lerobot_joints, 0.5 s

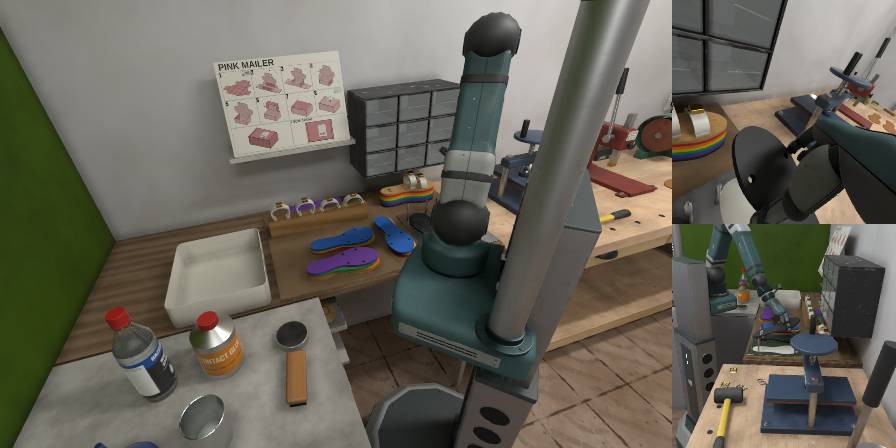R joints 85 18 131 -10 31, 134 -489 1052, 32 -11 -94, -32 -95 0, 55, tips 15 -1 125, 15 93 127, 6 45 63. Torso joints 731. Base. Camera -8 611 1581, 44 -72 -54, -87 -48 -6
{"j1.pos": 84.9, "j2.pos": 17.7, "j3.pos": 131.1, "j4.pos": -10.2, "j5.pos": 30.7, "grip.pos": 57, "thumb_x.pos": 15.0, "thumb_y.pos": -0.7, "thumb_z.pos": 125.2, "index_x.pos": 15.1, "index_y.pos": 93.4, "index_z.pos": 126.5, "middle_x.pos": 6.3, "middle_y.pos": 44.9, "middle_z.pos": 62.7, "t1.pos": 731.3, "forward.pos": 0.0, "left.pos": 0.0, "turn_left.pos": 0.0}

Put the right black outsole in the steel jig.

{"j1.pos": 84.9, "j2.pos": 28.6, "j3.pos": 130.9, "j4.pos": -21.0, "j5.pos": 30.7, "grip.pos": 42, "thumb_x.pos": 15.7, "thumb_y.pos": 23.2, "thumb_z.pos": 125.5, "index_x.pos": 16.0, "index_y.pos": 70.9, "index_z.pos": 127.7, "middle_x.pos": 6.4, "middle_y.pos": 44.9, "middle_z.pos": 62.6, "t1.pos": 731.3, "forward.pos": -0.1, "left.pos": 0.0, "turn_left.pos": 0.0}
